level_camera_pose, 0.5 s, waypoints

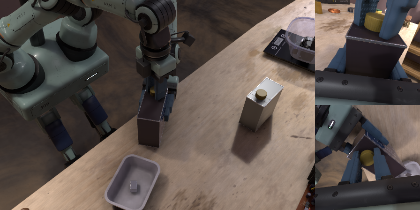R -1 597 587, 0 100 0, 63 0 -78, 26. L -5 665 567, -20 10 -97, -98 0 20, 60. Camera 724, 1 74 67, 100 -1 0
R500649397500600500563500422026 L499666392480510403402500520060

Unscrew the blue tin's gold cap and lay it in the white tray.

R500650397500600500596500529000 L499666392480511403402500520050
